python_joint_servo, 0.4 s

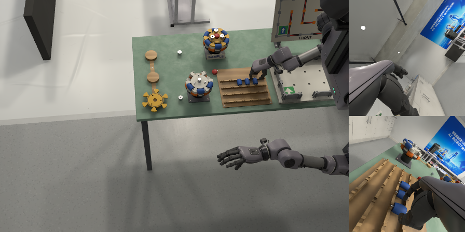R joints -47 23 106 -6 -24 36, 201 -394 854, 0 0 -100, 99 -16 0, 18, tips 15 24 124, 23 70 126, 5 43 74, -11 40 66, -27 38 59. L joints -18 8 125 158 25 -167, 484 216 1095, 72 25 -65, -69 13 -71, 96, tips 15 12 123, 26 -105 124, 5 -106 125, -16 -106 122, -40 -102 103. Torso joints 632. Base. Camera 781 836 2556, -5 -51 -86, -100 8 1
right.servo_j([-0.818, 0.407, 1.842, -0.104, -0.415, 0.631])
right.gripper.move(0.018)
right.move_thumb(0.015, 0.024, 0.124)
right.move_index(0.023, 0.070, 0.126)
right.move_middle(0.005, 0.043, 0.074)
right.move_ring(-0.011, 0.040, 0.066)
right.move_little(-0.027, 0.038, 0.059)
left.servo_j([-0.315, 0.141, 2.184, 2.766, 0.435, -2.916])
left.gripper.move(0.096)
left.move_thumb(0.015, 0.012, 0.123)
left.move_index(0.026, -0.105, 0.124)
left.move_middle(0.005, -0.106, 0.125)
left.move_ring(-0.016, -0.106, 0.122)
left.move_little(-0.040, -0.102, 0.103)
torso.move(0.632)
base.move(0.000, 0.000, 0.000)

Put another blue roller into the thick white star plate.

right.servo_j([-0.768, 0.365, 1.764, -0.072, -0.385, 0.548])
right.move_thumb(0.015, 0.023, 0.124)
right.move_index(0.022, 0.070, 0.126)
right.move_middle(0.005, 0.043, 0.073)
